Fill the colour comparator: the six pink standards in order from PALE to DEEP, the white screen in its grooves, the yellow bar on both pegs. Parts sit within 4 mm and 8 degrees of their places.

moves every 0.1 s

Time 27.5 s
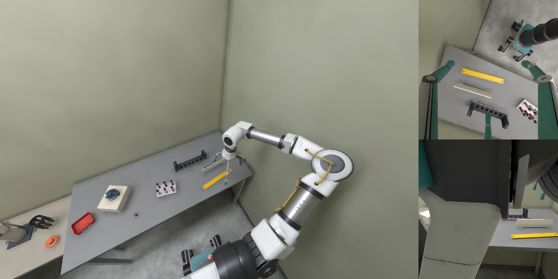C548 R526690360500600500406500465175t500404700i583548700m417548700e597599309

R499499498
B501503501
B505510504
B510521507
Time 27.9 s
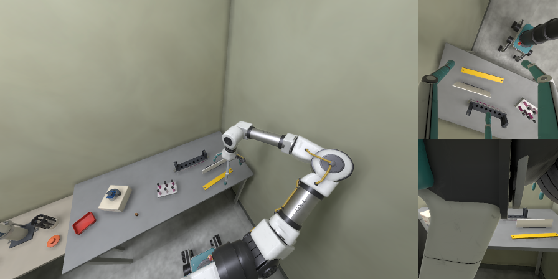C548 R524691360499600500406499465175t500404700i583548700m417548700e595599309

R495498499 B515532511
B518542514
B522550517
B525556519
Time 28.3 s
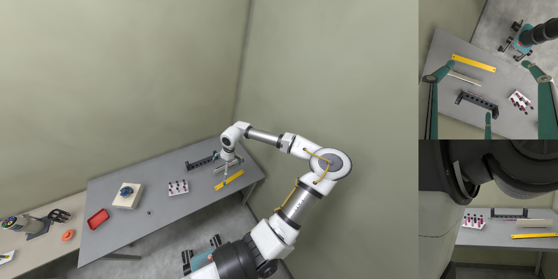C548 R522690359500600500406500465175t500404700i583548700m417548700e591598309

B527560521
B527562522
B528562522
B527560521
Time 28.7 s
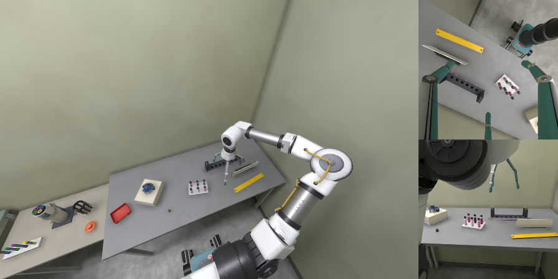C548 R525690360500600500406500465175t500404700i583548700m417548700e599598308

B526557520
B523552519
B521546517
B517537513
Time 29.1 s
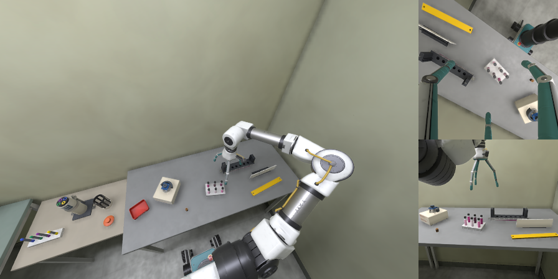C548 R527690360500600500406500465175t500404700i583548700m417548700e601599309

B513528510
B508517506
hold
hold
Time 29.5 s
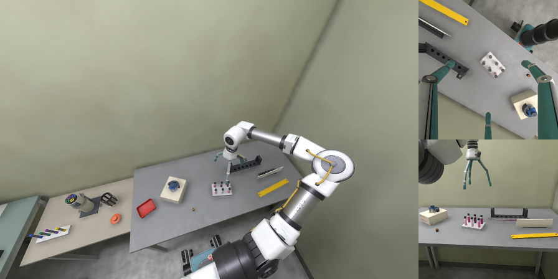C548 R529690361500600500406500465175t500404700i583548700m417548700e601600310

hold
hold
hold
hold
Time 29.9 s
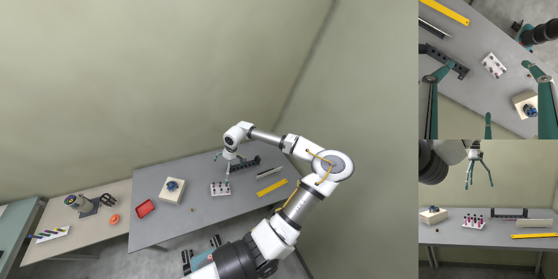C548 R526691360499600500406499465175t500404700i583548700m417548700e597600309

hold
hold
hold
hold
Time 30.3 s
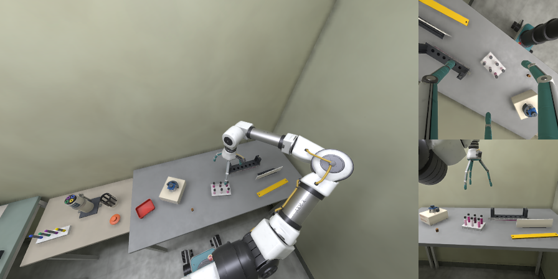C548 R526690360500600500406500465175t500404700i583548700m417548700e597599309

hold
R498502496500496500500t500506500i495497500m505497500
R497507494500492500500t500512500i490494500m510494500
R496514492500486500500t500512500i490494500m510494500
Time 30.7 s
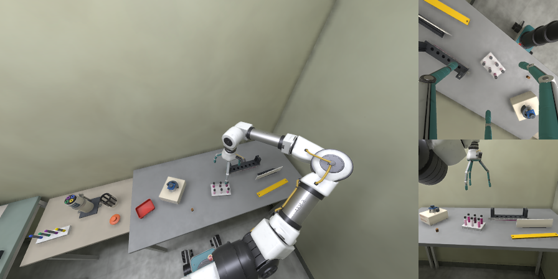C548 R525692360500600500408500460160t500413700i575543700m425543700e597600310

R496520491500481500500t500511500i491495500m509495500
R496522491500477500500t500511500i490495500m510495500
R496523492501475500500t500511500i491495500m510495500
R496522492500475500500t500511500i491495500m509495500
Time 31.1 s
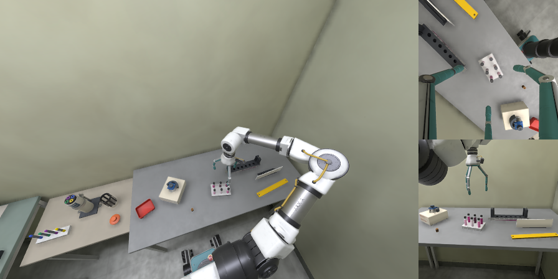C548 R525699357500600500420500440133t500428700i563537700m437537700e597602312

R496520493500475500500t500511500i491494500m509494500
R496519493500475500500t500511500i491494500m509494500
R497518494500475500500t500511500i490494500m510494500
R497518494501475500500t500511500i490495500m510494500e506517508
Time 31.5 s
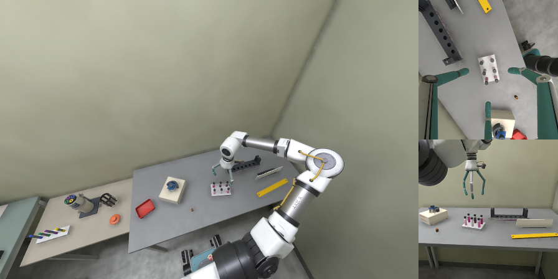C548 R524705356500600500440500420104t500442700i552529700m449529700e598606315

R497518494500475500500t500511500i490495500m510494500
R497518494500474500500t500512500i490494500m510494500
R497517494500474500500t500512500i490494500m510494500
R496517494500475500500t500512500i490494500m510494500
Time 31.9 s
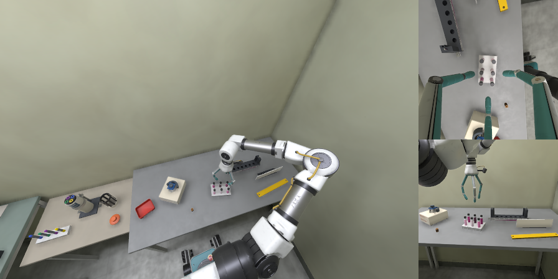C548 R523711354500600500464500407074t500458700i539522700m462522700e598609317

R497517493500475500500t500512500i490494500m511494500
R497517493500475500500t500512500i489494500m511494500
R497517493500475501500t500512500i489494500m511494500
R497517494501475501500t500506500i490494500m505497500
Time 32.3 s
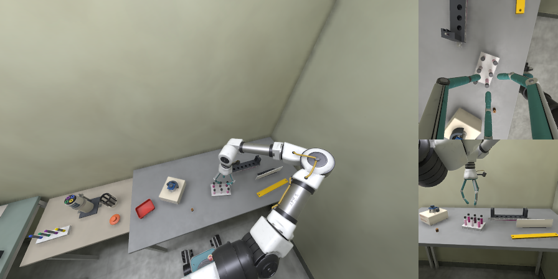C548 R522717352500600499491499400044t500474700i525515700m475514700e598612319

R497518494501475500500t500504500i495497500m505497500
R496519494501475500500t500504499i497498499m504498499
R496520493500475500500t500511497i489494496m513492496
R496522493500475500500t500502499i497498499m503498499
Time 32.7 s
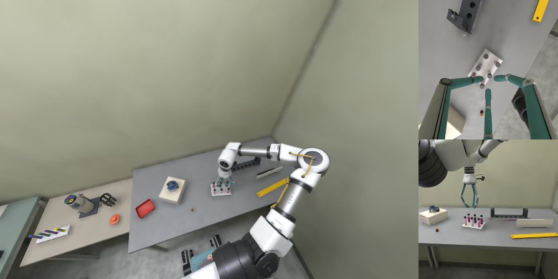C548 R521723351500600500518500402024t500482698i516509697m484509697e597615322

R497524492500475500500t500497501i502501501m498501501e501516509
R497527492500476500500t500494502
R496530492500478500500
R497528494500484500500
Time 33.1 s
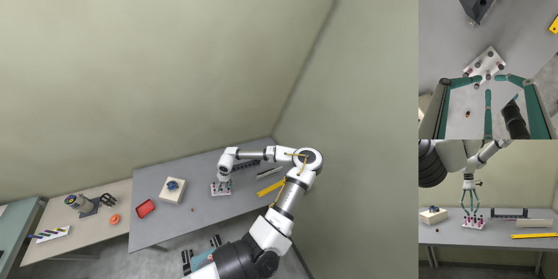C548 R520731349500600500540500409034t500477700i520512699m480512699e596618325

R498523496
R499514497
R499507498
hold
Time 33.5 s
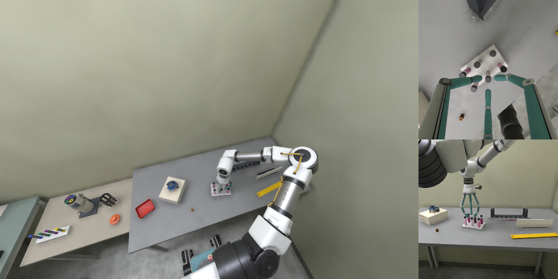C548 R520737348500600500548500412034t500477700i521512699m479512699e594620328

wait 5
R499498498
hold
hold
R499505498t500505500i496498500m504498500
R499511498
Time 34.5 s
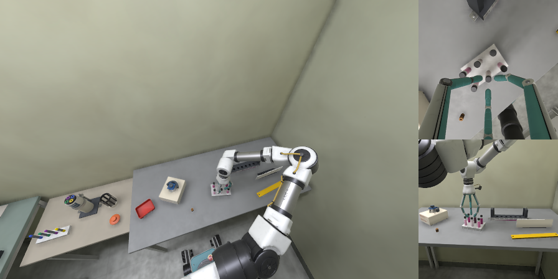C548 R520738348500600500548500412030t500479700i519511699m481511699e594620328

R500514499t500505500i496498500m504498500
R500512499t500505500i496498500m504498500
R500508499t500505500i496498500m504498500
Rt500505500i496498500m504498500
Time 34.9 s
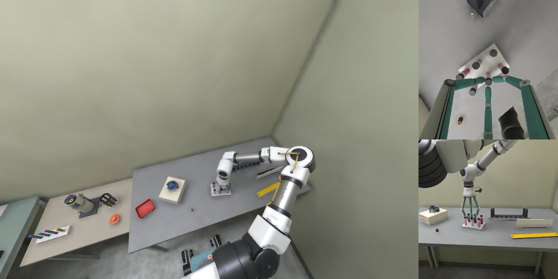C548 R520742348500600500548500412019t500485700i514509699m486508699e592622329

Rt500505500i496497500m504498500
R500498499t500505500i496497500m504498500
R500493499t500501500i500499500m500499500
R499487499t500506497i492495497m507495497
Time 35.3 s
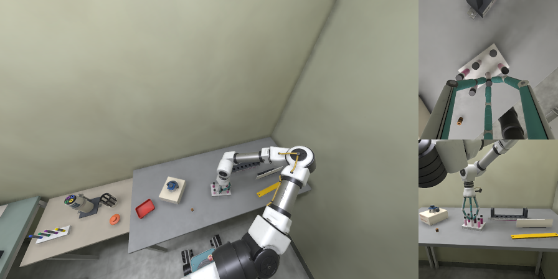C548 R520742348500600500548500412015t500488700i513508700m488507700e593622329

R499476499t500513495i484491493m515491493
R499465499t500517493i478488490m521488491
R502452504e520493481
R506443509t500510496i486491494m514492494
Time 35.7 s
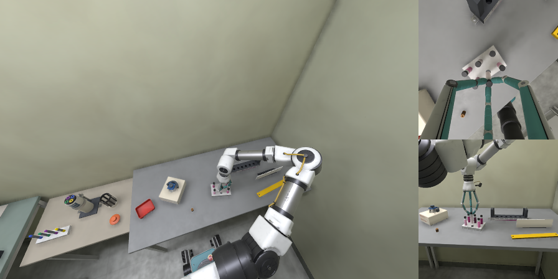C548 R521731349500600500548500412011t500490699i511508699m489506699e595619326

R514444521
R521451533
R528466545
R532480553
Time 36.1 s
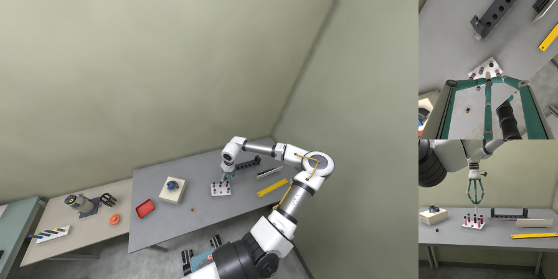C548 R526717358500600500548500412011t500490699i512507699m489506699e602618320

R535491557
R536497559
R537501559e501514507
R537504558e498515510
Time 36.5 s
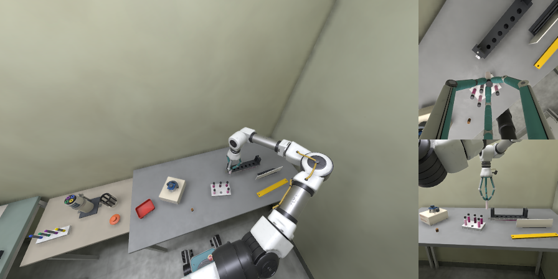C548 R539716379500600499548499412011t500490699i512507699m489506699e603620320

R535514556
R531524550t500510497i485492494m514493495
R523536537t500511496i484491493m515493494
R515542524t500512496i482490492m518491493
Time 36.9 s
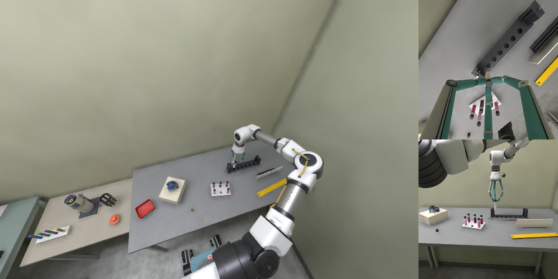C548 R548724394500600499548499412011t500490699i511507699m489507699e600625325

R508538512t500511496i484491493m515492494
R503528504t500510497i485492494m514493495
R500516500
hold
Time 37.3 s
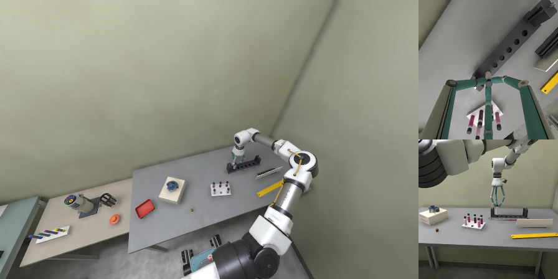C548 R549733396500600499548499412011t500490699i511507699m489507699e598629328

hold
hold
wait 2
R500500499
R501503499
